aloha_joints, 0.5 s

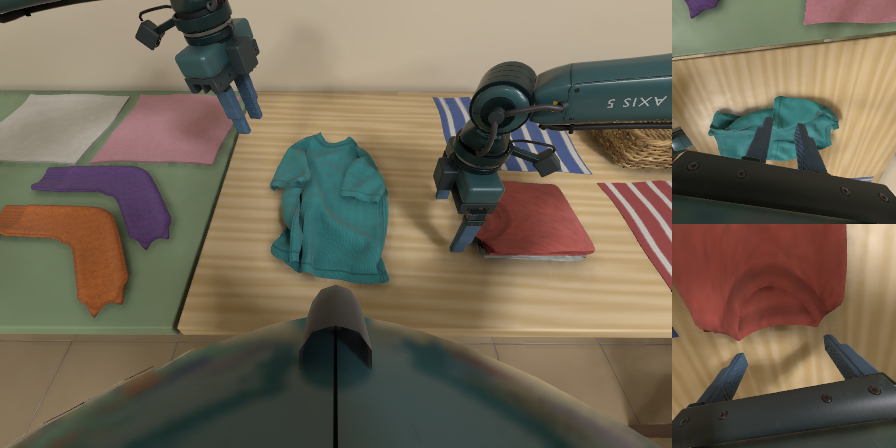R joints 105 43 -118 109 -84 70 -28, 431 -187 29, -1 0 -100, -100 0 1, 101. L joints 107 31 -105 78 -68 81 -65, 540 137 141, 0 -17 -99, 94 -33 5, 29. Torso joints 308. Base. Head 0 52. Camera 105 0 428, 62 0 -79, 0 -100 0
[1.861, 0.537, -1.829, 1.365, -1.183, 1.405, -1.135, 0.27, 1.837, 0.754, -2.055, 1.900, -1.472, 1.229, -0.489, 0.92, 0.308, 0.000, 0.000, 0.000, -0.001, 0.906]

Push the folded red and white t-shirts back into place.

[1.860, 0.537, -1.829, 1.365, -1.183, 1.405, -1.135, 0.27, 1.832, 0.768, -2.060, 1.902, -1.481, 1.223, -0.499, 0.92, 0.308, 0.000, 0.000, 0.000, 0.001, 0.906]
